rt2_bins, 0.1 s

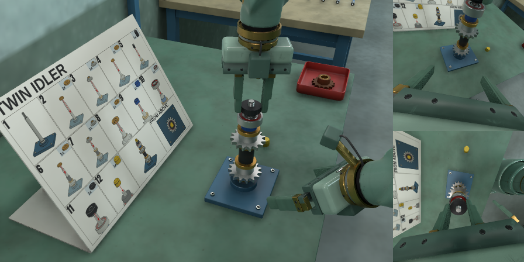R 507 -45 204, 0 0 -100, -99 -13 0, 36. L 414 51 103, 53 -55 -65, -71 -70 0, 110. Base. Camera 529 591 610, 10 -80 -60, -99 -12 0

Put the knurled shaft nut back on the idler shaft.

0 128 128 130 128 128 86 193 128 128 128 128 128 128 0 128 128 128
